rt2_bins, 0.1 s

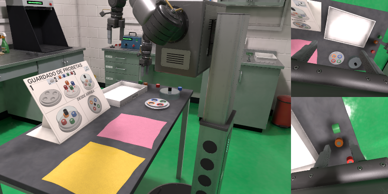R 547 -474 89, 5 0 -100, -6 -100 0, 49. L 527 -92 376, 10 -5 -99, 6 -100 5, 110. Base. Camera -271 959 532, 46 -81 -36, -87 -50 3

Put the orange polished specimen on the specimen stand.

0 128 127 125 128 128 136 140 128 128 128 127 127 130 0 128 128 128
